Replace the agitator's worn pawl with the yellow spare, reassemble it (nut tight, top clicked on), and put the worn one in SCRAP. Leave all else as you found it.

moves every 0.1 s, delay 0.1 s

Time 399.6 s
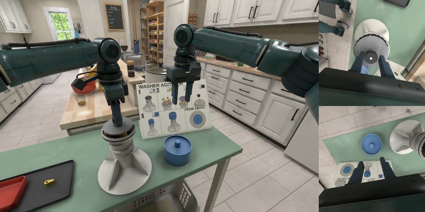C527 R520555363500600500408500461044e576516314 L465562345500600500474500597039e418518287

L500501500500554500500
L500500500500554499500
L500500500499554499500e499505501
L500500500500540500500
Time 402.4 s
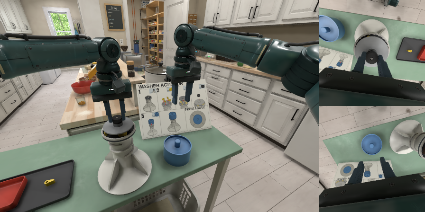C527 R520554363500600500408500461044e575516315 L465562345501600500414501449031e421510285

L498500502501445501500
L498500502500446502500
L498499502500446502500e508491497
L498499502500445501500
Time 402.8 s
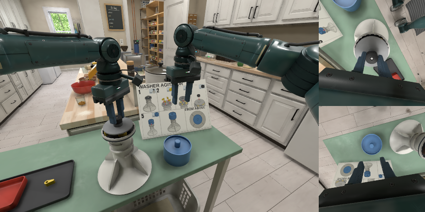C527 R520554363500600500408500461044e576516315 L465563345501600500479500402031e423507283

L498499502500445501500e508490496
L498499501500446501500
L498499501500460501500
L498499501500482501500
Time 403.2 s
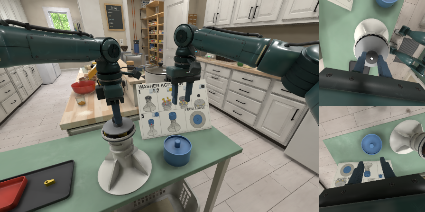C527 R520555363500600500408500461044e575516314 L465563345501600500551499414031e425503282

hold
hold
L500500500500500500500
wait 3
L500500500500500500510
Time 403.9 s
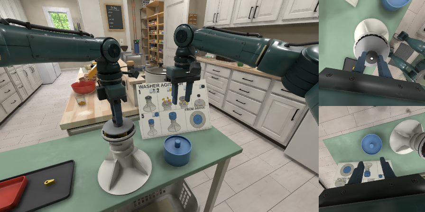C527 R520555363500600500408500461044e576516314 L466563345501600500554499416031e426503282

L500500500500500500509
hold
hold
L500500500500503500500
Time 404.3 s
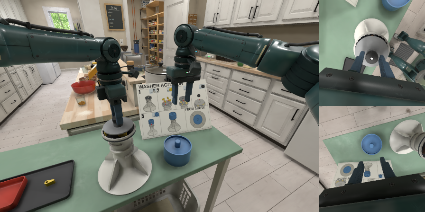C527 R520555363500600500408500461044e576516314 L465563345501600500554499416040e426503282

L499500500500521501500
L498500501500542500500
L499500501500552500500e494507503
L499500500500554500500
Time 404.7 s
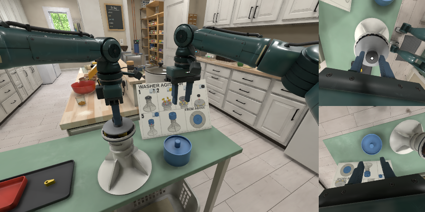C527 R520555363500600500408500461044e576516314 L465563346500600500515500401040e424506283

L500500500500554500500
L500500500499554499500e496508503
L500500500499554500500
L500500500500554500500
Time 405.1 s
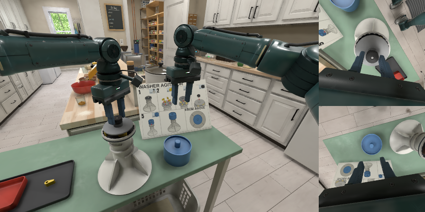C527 R520555363500600500408500461044e576516314 L465563345500600500438500422040e422509284

L500501500500554500500e496507503
L500500500499554499500
L500500500499554500500
L500500500500555500500e498506502
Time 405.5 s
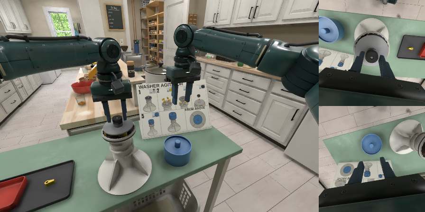C527 R520555363500600500408500461044e576516314 L465563345500600500400500492040e420513286

L500501500500554500500
L500500500499554500500
L500500500499555500500e499506502
L500500500499554499500
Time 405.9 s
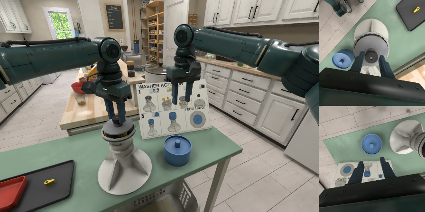C527 R520555363500600500408500461044e576516314 L465563346500600500427500568040e419516287

L501500500500554499500e498504501
L500501500500554500500
L500500499500554500500
L500500500499554500500e500506502
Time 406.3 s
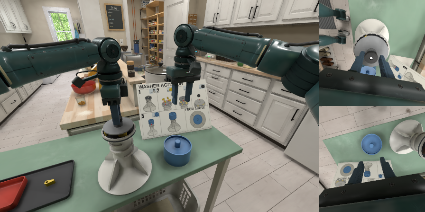C527 R520555363500600500408500461044e576516314 L465563345500600500500500600040e418519287

L500500500499554500500
L501500500500552499500e499504501
L500500500500534499500
hold
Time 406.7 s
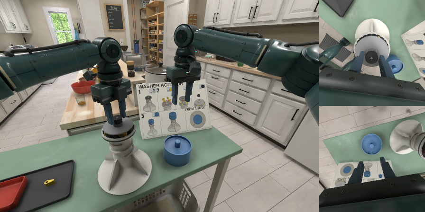C527 R520555363500600500408500461044e576516314 L465562345500600500569500572040e418520288

hold
L500500500500500500500
hold
L500500500500500500461
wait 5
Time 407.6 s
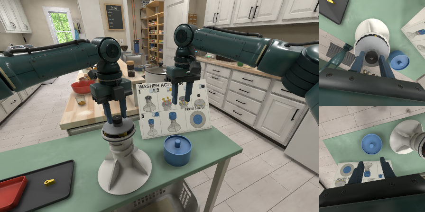C527 R520554363500600500408500461044e576516314 L465562345500600500572500569038e418520288

hold
hold
L500500500500498500500
L500500500500479500500
